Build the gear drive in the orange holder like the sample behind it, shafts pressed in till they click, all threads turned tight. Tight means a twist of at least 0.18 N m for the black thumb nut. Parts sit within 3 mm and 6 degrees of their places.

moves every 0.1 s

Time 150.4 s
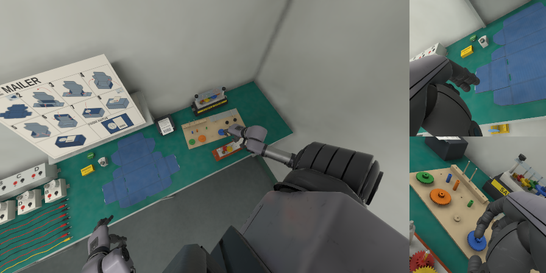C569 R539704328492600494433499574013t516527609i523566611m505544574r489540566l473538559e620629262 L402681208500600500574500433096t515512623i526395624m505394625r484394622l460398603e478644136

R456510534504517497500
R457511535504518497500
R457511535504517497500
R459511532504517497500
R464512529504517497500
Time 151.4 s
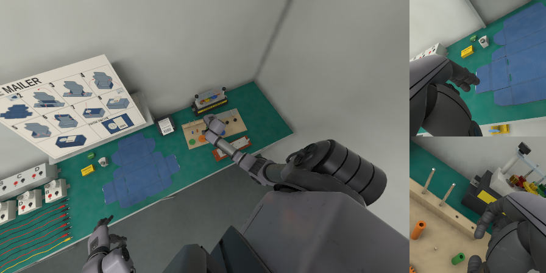C569 R505718356498600504466496594012t516527609i523565610m505544574r489540566l473538559e563653268 L402681208500600500574500433096t515512623i526395624m505394625r484394622l460398603e478644136

hold
hold
hold
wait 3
R500506500
R500512499
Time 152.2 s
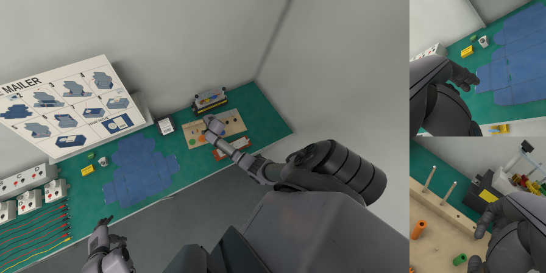C569 R505720356498600504466496594012t516527609i523565610m505544574r489540566l473538559e562653269 L402681208500600500574500433096t515512623i526395624m505394625r484394622l460398603e478644136

R500518499
R500519500i500498500
R500519500t500503500i500495500
R501515499i500495500
R501509499500501499500t500504500i500495500
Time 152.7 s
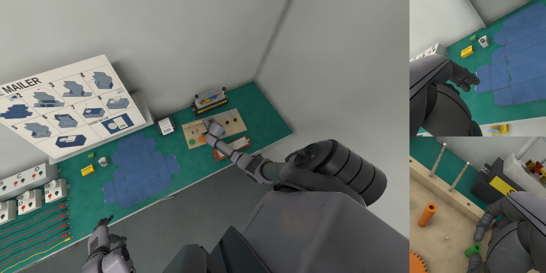C569 R505728356498600504466496594008t516529609i522561610m505544574r489540566l473538559e559652270 L402681208500600500574500433096t515512623i526395624m505394625r484394622l460398603e478644136

R500503500t500503500i500495500
R499500501500500500500t500503500i500495500
Rt500503500i500494500
Rt500504499i500494499
Rt500501498i500498498
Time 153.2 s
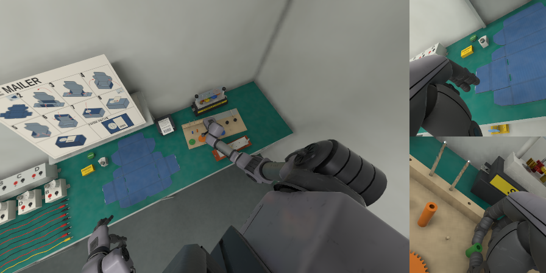C569 R505729356499600504467496594001t515533609i521554611m505544574r489540566l473538559e559652270 L402681208500600500574500433096t515512623i526395624m505394625r484394622l460398603e478644136

Rt501503498i500497497m500500498r500500498l500500498
Rt501505497i500496496m500500497r500500497
R500499500t501506498i500495498m500500497l500500497
R500492500m500500497r500500497
R501484499m500500497r500500497l500500498
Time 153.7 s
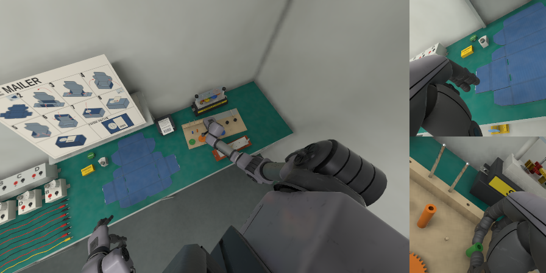C569 R505728356499600504467496594001t515533608i522554610m505544570r489540563l473538556e559652270 L402681208500600500574500433096t515512623i526395624m505394625r484394622l460398603e478644136

R506475495500497500500m500500497l500500498
R512470490500494500500m500500497r500500497l500500498
R523471481500489500500
R531476474500485500500m500500497r500501497l500501498
R536480470500482500500
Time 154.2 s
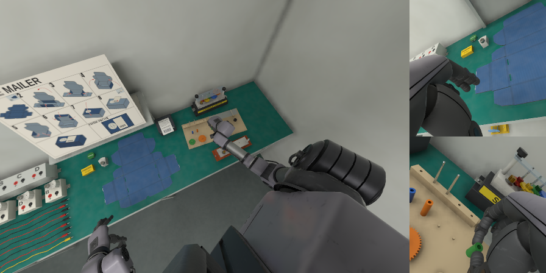C569 R513715349498600504454495589001t515533608i521554610m505544566r488541558l473538554e575652263 L402681208500600500574500433096t515512623i526395624m505394625r484394622l460398603e478644135

R537480469500481500500m500500497r500501498l500501498
R538480469499481500500
R536481469499482500500
R532484473499482500500i500495497m500501499r500502499l500501499
R530488475499484500500
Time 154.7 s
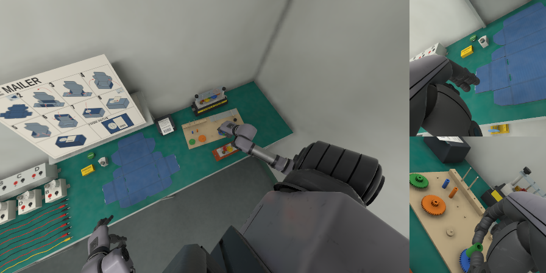C569 R533704332497600503426496567001t515533608i521554610m505544563r488543556l472539551e606640259 L402681208500600500574500433096t515512623i526395624m505394625r484394622l460398603e478644135

R532492474499490500500
R534495471
R529498474
R519500483
R509500492
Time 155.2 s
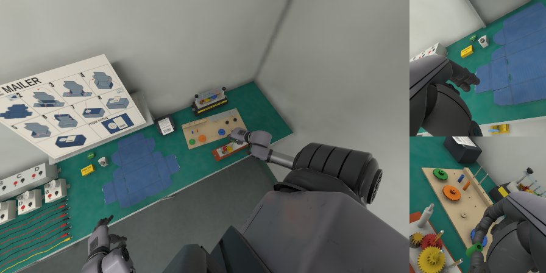C569 R546702321497600502422496563001t515533608i521554610m505545563r488543555l472540551e624625257 L402681208500600500574500433096t515512623i526395624m505394625r484394622l460398603e478644135

hold
hold
hold
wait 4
R500502500
R500504500
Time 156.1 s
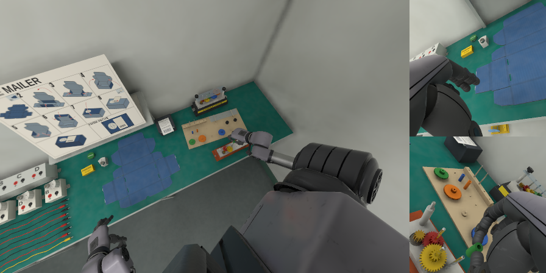C569 R546703320497600502422496563001t515533608i521554610m505545563r488543555l472540551e625624257 L402682208500600500574500433096t515512623i526395624m505394625r484394622l460398603e478644136

R500506500
R500506500
R500506500
R500506500
R500506500
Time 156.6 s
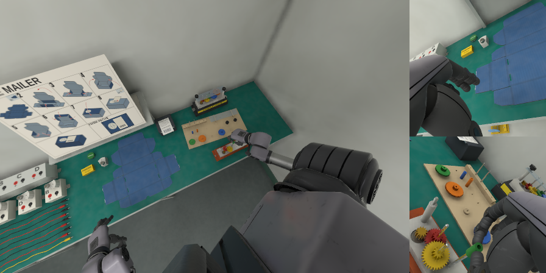C569 R546706320497600502422496563001t515533608i521554610m505545563r488543555l472540551e623626256 L402681208500600500574500433096t515512623i526395624m505394625r484394622l460398603e478644136

R500506500
R500506500500499501500
R500505500
R500502501500500500500
hold
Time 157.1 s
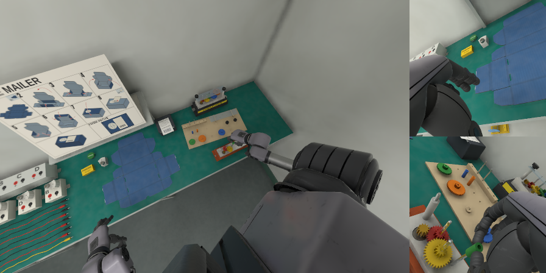C569 R546708321497600502422496562001t515533608i521554610m505545563r488543555l472540551e622628255 L402681208500600500574500433096t515512623i526395624m505394625r484394622l460398603e478644136

hold
hold
R500508500
R500517500
R499525500
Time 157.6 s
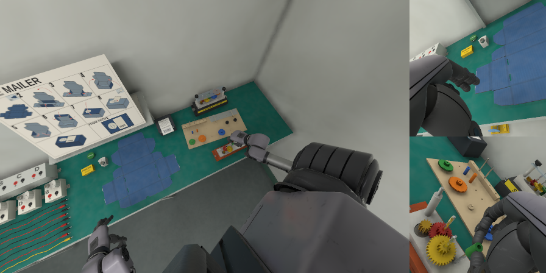C569 R546712320497600502422496562001t515533608i521554609m505545563r488543555l472540551e620629254 L402681208500600500574500433096t515512623i526395624m505394625r484394622l460398603e478644136

R500528500t501504499i500496498
R500525500t500501499i500499499
R500518500t500499500i500501500
R500509501
Rt500499500i500501500
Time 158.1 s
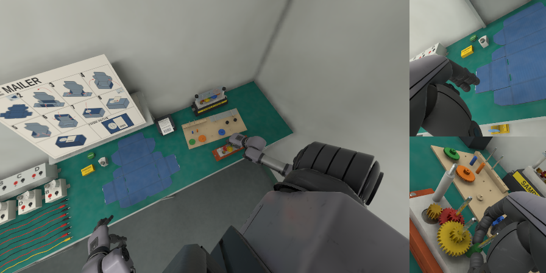C569 R546722321496600502422496562004t515531608i522555610m505545563r488543555l472540551e614635252 L402681208500600500574500433096t515512623i526395624m505394625r484394622l460398603e478644136

R500500500t500499500i500501500
Rt500497500i500503500
Rt501494500i501508500m500499503r500499503l500499502
R500495500t501496500m500499507r500499505l500499504
R500487500t500499500m500499509r500499505l500499504
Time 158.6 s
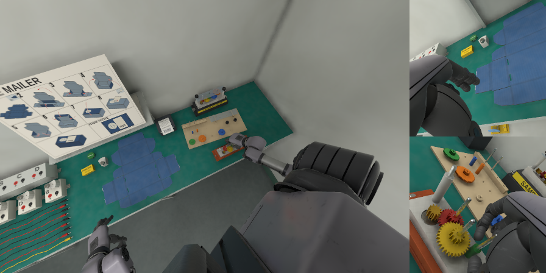C569 R546720320497600502422496562012t516526608i522563609m505543567r488542559l473539554e614635252 L402681208500600500574500433096t515512623i526395624m505394625r484394622l460398603e478644136

R500473500t500502500i500502500r500499505l500499505
R500459501m500500505r500499505l500499504
R493455505500501500500i500499500r500498505l500499504
R480464512500503500500t500501500i500499500
R464478520500506501500i500500501
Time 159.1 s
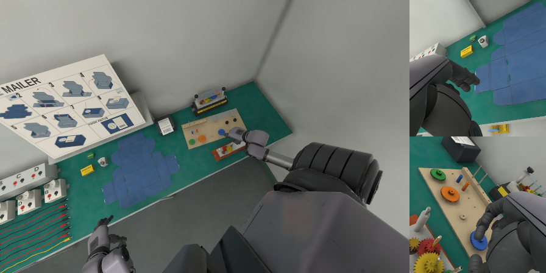C569 R541702324497600503424496564010t516529608i522563610m505543574r489540566l473537559e621629256 L402682208500600500574500433096t515512623i526395624m505394625r484394622l460398603e478644135

R455492526501507501500i500501500
R451499528501507500500
R449502529501508500500
R450502529501508500500
R450502529501508500500
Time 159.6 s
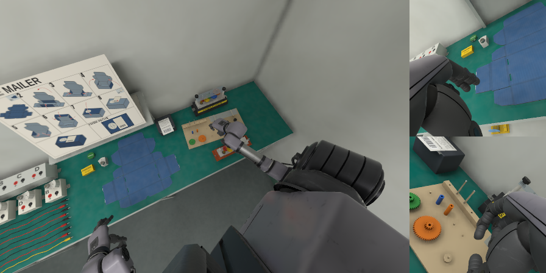C569 R516702338496600504433495574010t516529608i522564610m505543574r489540566l473537560e592647258 L402681208500600500574500433096t515512623i526395624m505394625r484394622l460398603e478644136

R449501529501508500500
R449502529500508500500
R451502529501508501500
R451502529501509501500
R451506528501508500500
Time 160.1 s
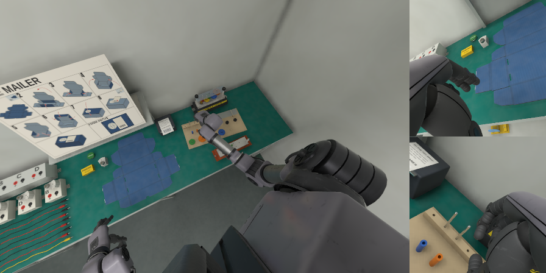C569 R490703353496600505445494583010t516529608i522564610m505543574r489540566l473537560e560653267 L402681208500600500574500433096t515512623i526395624m505394625r484394622l460398603e478644136

R454512526501506500500
R462516522
R474516516
R487512509
R495506503
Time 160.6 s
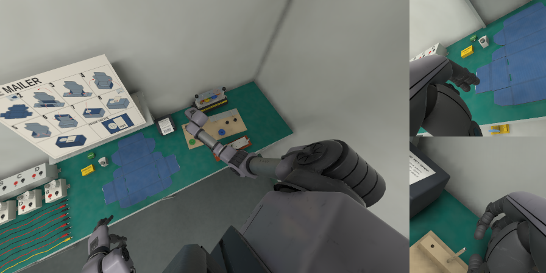C569 R476710361497600506448493585010t516529608i522564610m505543574r489540566l473537560e541649276 L402681208500600500574500433096t515512623i526395624m505394625r484394622l460398603e478644136

hold
hold
hold
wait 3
R499505501
R497510501500501500500
